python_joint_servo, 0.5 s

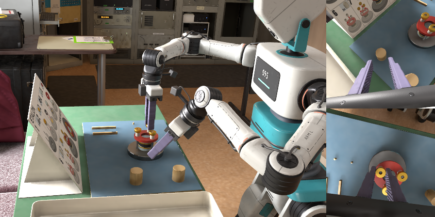R joints 93 36 -91 91 -88 90 -133, 497 -170 114, -1 0 -100, -16 99 0, 25. L joints 68 46 -63 120 -118 77 34, 509 105 151, 47 -33 -82, -57 -82 0, 41. Torso joints 355. Base. Camera 689 1236 766, -16 -91 -38, -99 14 7
right.servo_j([1.615, 0.626, -1.593, 1.597, -1.530, 1.574, -2.330])
right.gripper.move(0.025)
left.servo_j([1.178, 0.805, -1.102, 2.092, -2.060, 1.338, 0.590])
left.gripper.move(0.041)
torso.move(0.355)
base.move(0.000, 0.000, 0.000)

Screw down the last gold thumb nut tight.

right.servo_j([1.614, 0.627, -1.601, 1.603, -1.533, 1.561, -1.251])
right.gripper.move(0.013)
left.servo_j([1.172, 0.807, -1.105, 2.092, -2.066, 1.332, 0.589])
torso.move(0.358)
